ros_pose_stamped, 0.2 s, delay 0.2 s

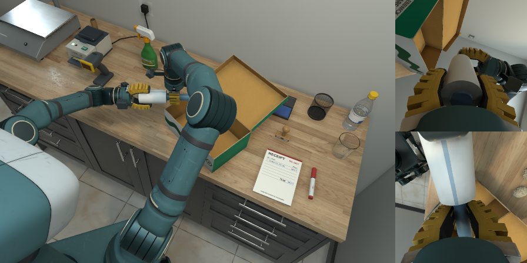R 535 -390 220, 0 0 -100, 95 -31 0, 18. L 566 -294 217, -31 -95 2, 16 -4 99, 48. Camera -177 -213 1045, 53 -21 -82, -31 -95 3
right_pose: {position: {x: 0.5349, y: -0.3896, z: 0.2196}, orientation: {x: 0.811, y: 0.586, z: -0.001, w: 0.001}}
right_gripper: {position: 0.0181}
left_pose: {position: {x: 0.5662, y: -0.2939, z: 0.2174}, orientation: {x: 0.699, y: -0.055, z: -0.168, w: 0.692}}
left_gripper: {position: 0.0484}

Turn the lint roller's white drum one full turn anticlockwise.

right_pose: {position: {x: 0.5348, y: -0.3894, z: 0.2195}, orientation: {x: 0.809, y: 0.588, z: -0.001, w: 0.000}}
right_gripper: {position: 0.0111}
left_pose: {position: {x: 0.5663, y: -0.2936, z: 0.2175}, orientation: {x: 0.699, y: -0.050, z: -0.173, w: 0.692}}
left_gripper: {position: 0.0804}
